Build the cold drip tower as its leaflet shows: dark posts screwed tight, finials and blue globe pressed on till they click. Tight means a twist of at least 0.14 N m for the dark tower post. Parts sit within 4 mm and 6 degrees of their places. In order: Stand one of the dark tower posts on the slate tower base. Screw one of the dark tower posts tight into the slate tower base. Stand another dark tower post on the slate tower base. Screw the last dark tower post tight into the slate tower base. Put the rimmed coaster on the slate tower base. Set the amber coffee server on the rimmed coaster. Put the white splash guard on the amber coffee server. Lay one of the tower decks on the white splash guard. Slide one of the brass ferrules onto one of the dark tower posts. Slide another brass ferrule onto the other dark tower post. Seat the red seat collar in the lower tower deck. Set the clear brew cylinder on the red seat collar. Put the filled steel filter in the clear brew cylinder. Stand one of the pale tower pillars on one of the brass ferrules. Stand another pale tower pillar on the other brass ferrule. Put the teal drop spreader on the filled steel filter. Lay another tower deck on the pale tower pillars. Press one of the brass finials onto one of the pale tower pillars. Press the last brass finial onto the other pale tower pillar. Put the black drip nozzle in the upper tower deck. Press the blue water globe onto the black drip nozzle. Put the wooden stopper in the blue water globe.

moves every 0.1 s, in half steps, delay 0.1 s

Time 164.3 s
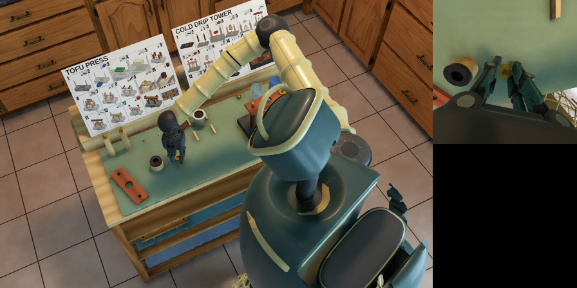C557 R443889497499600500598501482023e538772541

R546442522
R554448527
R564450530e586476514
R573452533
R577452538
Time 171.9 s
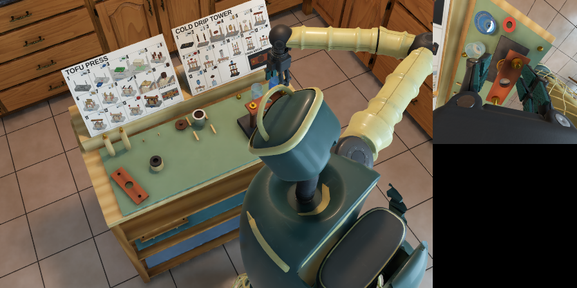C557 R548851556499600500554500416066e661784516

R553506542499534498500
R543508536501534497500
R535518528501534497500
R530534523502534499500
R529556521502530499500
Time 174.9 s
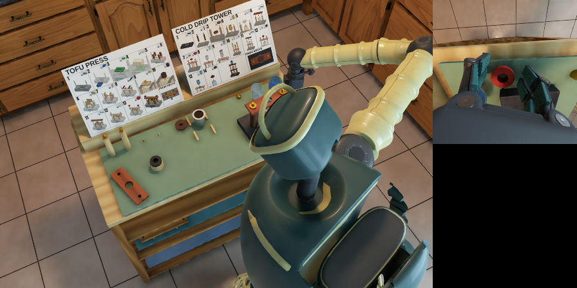C557 R566898570500600500508500400066e659786518

R499498498500500500474
hold
hold
hold
hold
hold
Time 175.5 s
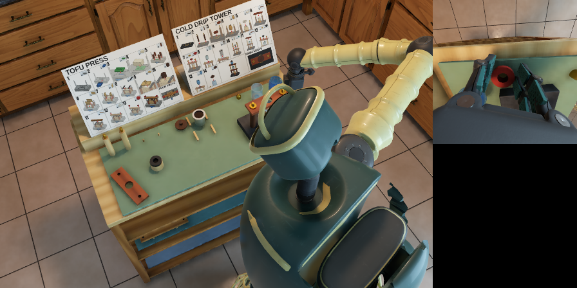C557 R566898570500600500508500400047e659786518

R500484500500500500491
R500466500
R499440498
R496416495
R494402494
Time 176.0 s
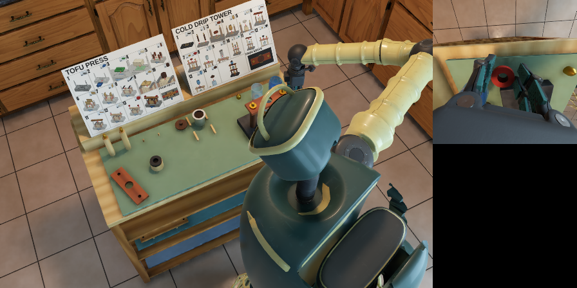C557 R566888570500600500508500400047e664789513

R491400493499498498500e518504485
R490400489499496498500e511498490
R486400486499494498500
R481408481499492498500
R475416479499490498500
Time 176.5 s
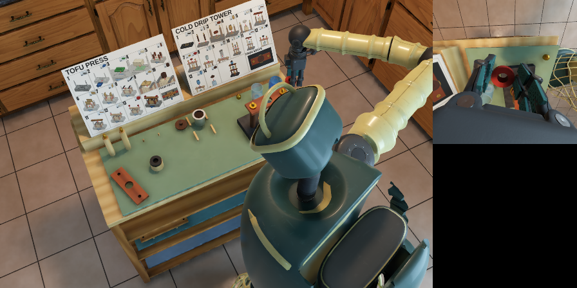C557 R564861568500600500511500401047e668790510

R472434474499488498500
R468448469498486501500
R461468463498482501500
R455478459500478500500
R449482452500476500500
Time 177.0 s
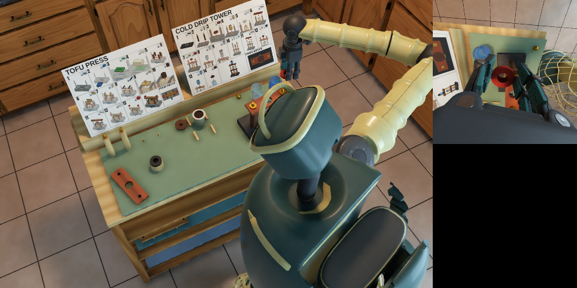C557 R555847559500600500526500403047e665786513

R448484449500478500500
R453492453500478500500
R458502460498480501500
R464508466498484501500
R470508470498488501500
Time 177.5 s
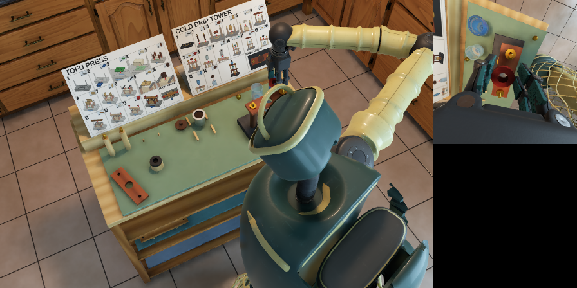C557 R543845548501600500543500410047e659781518

R477506478499492503500
R486504486501494502500
R493506492500496500500
R496506495
R497504499
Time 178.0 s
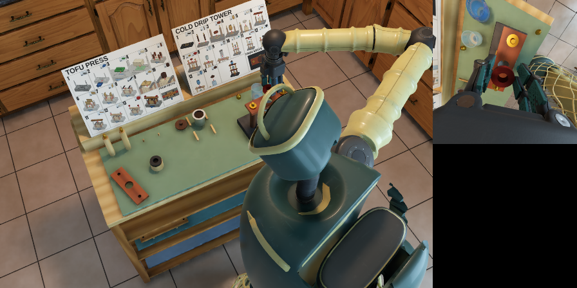C557 R538847543500600500550500414047e655778521

hold
hold
hold
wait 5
R501508497
R501520497503500501500
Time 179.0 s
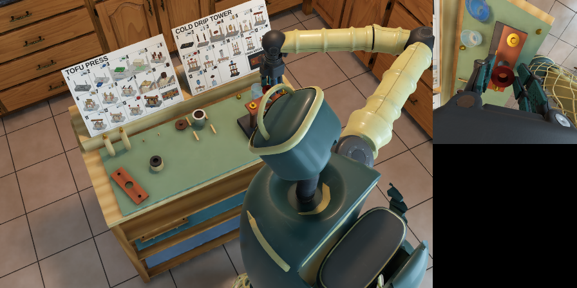C557 R538848543500600500550500414047e655778521

R499532498
R499536498
R499532498
R499524498
R499516498
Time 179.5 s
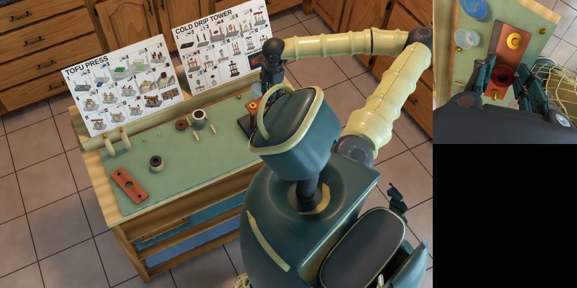C557 R538857543500600501550501414047e655779521

R499510498
R499510498
R499510498
R499512498
R499512498
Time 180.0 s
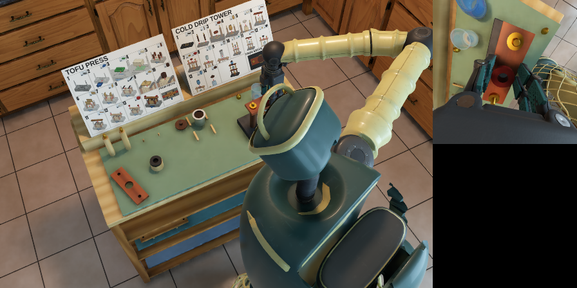C557 R538860542500600501550501414047e654779522

hold
hold
R500502500500500500510
hold
hold
hold
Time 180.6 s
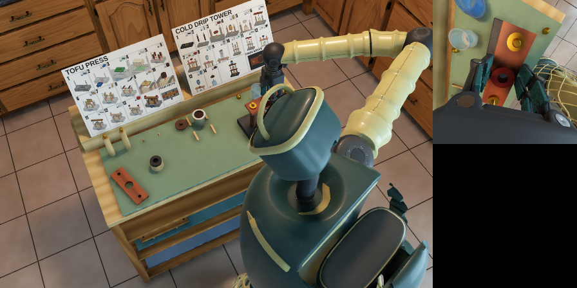C557 R538862543499600501550501414057e654779522

R499496498
R496482501
R494468508500496500505
R489452527500490500500
R480446545500486500505
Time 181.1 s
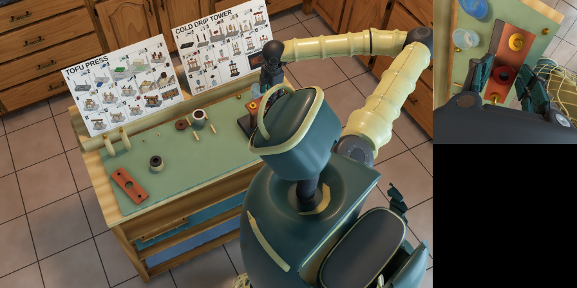C557 R537857544499600501552501415062e654778522

R478462550500484500500
R477486553499482498505e469484522
R474514564499478498500
R469542575500474500500
R470562570500476500500
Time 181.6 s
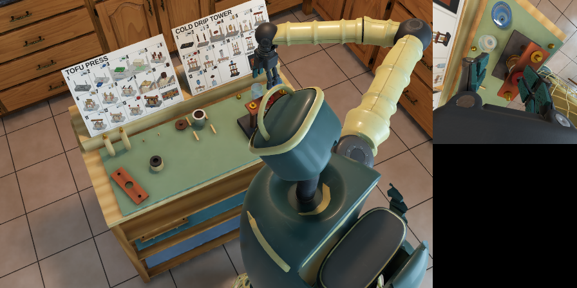C557 R531853561500600500567500426070e642772529

R477572555500482500500
R485568535503488501500
R493556517
R498538505
R498524501
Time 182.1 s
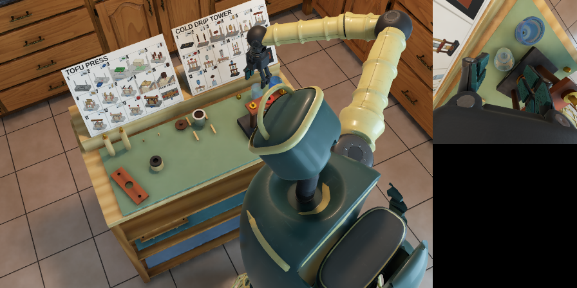C557 R526870572501600499576499435070e632772534

R497512499
R501506497
hold
hold
hold
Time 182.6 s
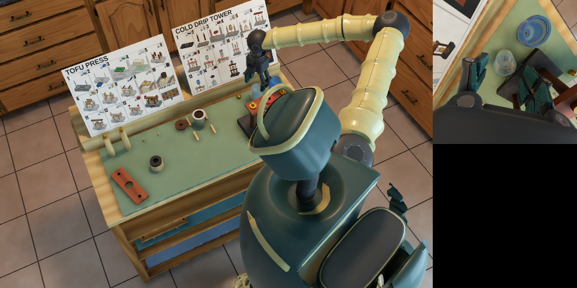C557 R526873572500600500576500435070e632772534

R500514500
R502530499
R501542497
R501546497
R499536498
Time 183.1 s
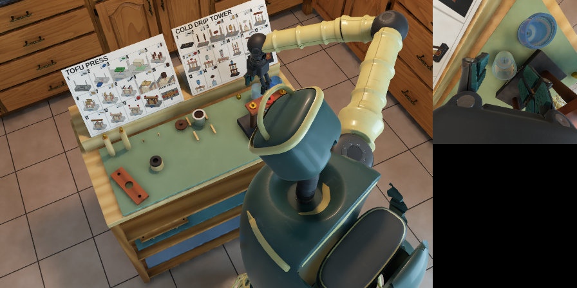C557 R526880572500600500576500435070e629773536

R499520498
R499508498
R499506498
hold
hold
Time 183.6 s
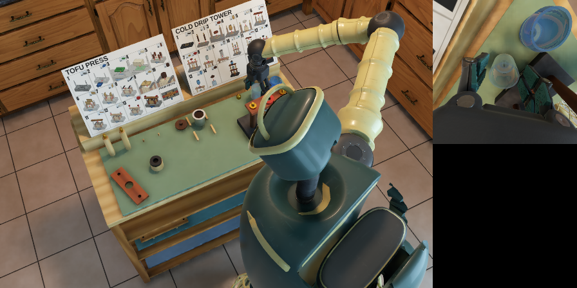C557 R526885572500600500576500435070e628774536

R499498498500500500473
hold
hold
hold
hold
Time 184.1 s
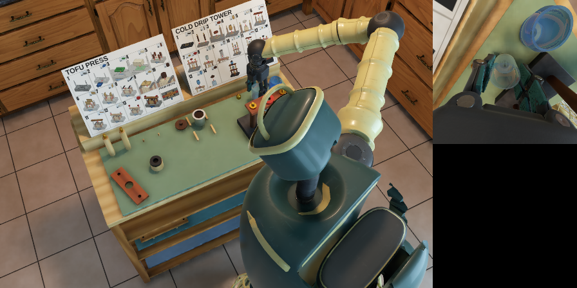C557 R526885572500600500576500435049e628774536

R500500500500500500492
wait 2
R499500498
R499498498
R499486498
R499472498
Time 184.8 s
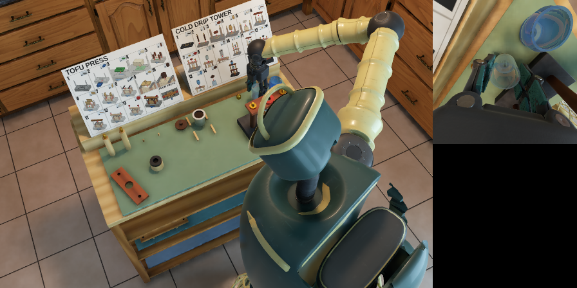C557 R527884572500600500576500435049e629774536

R499462498
R499452498
R500438494500498500500
R502422489500496500500
R505416479499492498500
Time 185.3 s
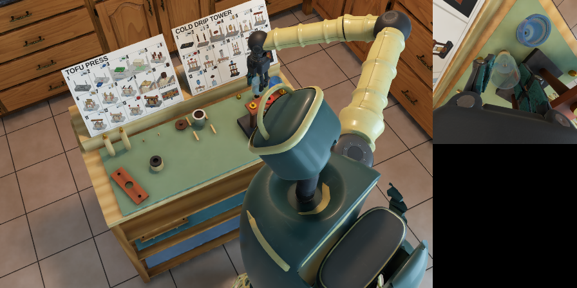C557 R527869571499600500577501436049e634771533

R506414470499490498500e530496483
R506414464499488498500e534502482
R509416461499488498500
R511418454499486498500
R513424447497484499500
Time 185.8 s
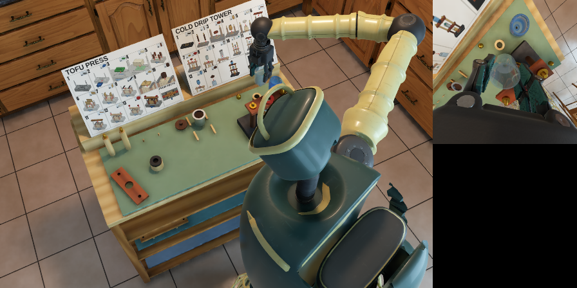C557 R529846561500600501584500445049e644771528

R513432442498480501500
R514444440500478500500
R514468444499482498500
R509490454497486499500
R508504463497488499500
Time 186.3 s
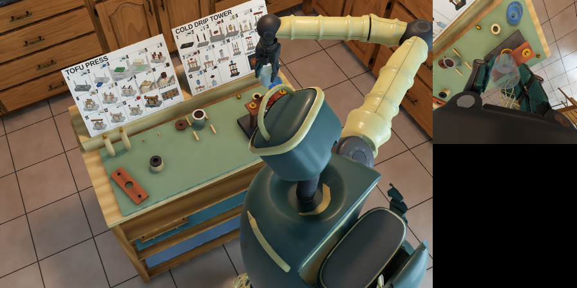C557 R533834546500600500592500460049e651774523

R506510470500490500500
R505506477500492500500
R503502484500494500500
R501502491
R501506496
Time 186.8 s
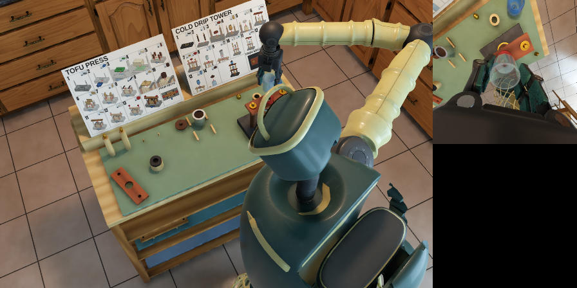C557 R535836541500600500594500466049e654776522

R499504498
hold
hold
hold
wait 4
R499508498
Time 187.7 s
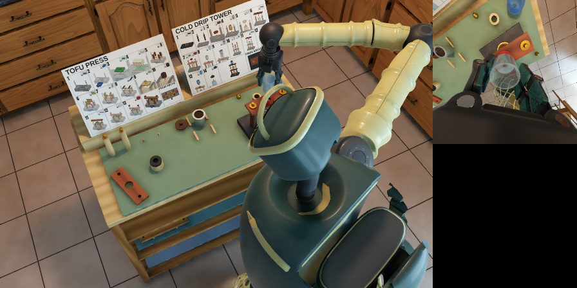C557 R535837541500600500594500466049e654776522

R499518498
R499524498
R499526498
R499522496
R499512498
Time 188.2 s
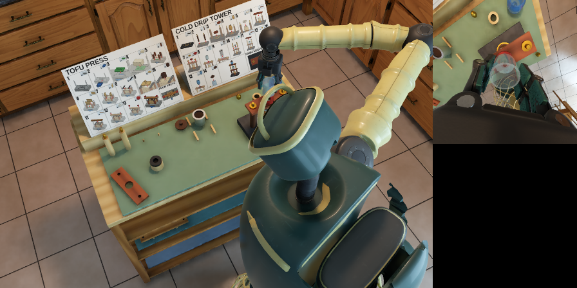C557 R535843541500600500594500466049e653776522

R499508498
R499508498
R499512498
R499514498
R499514498
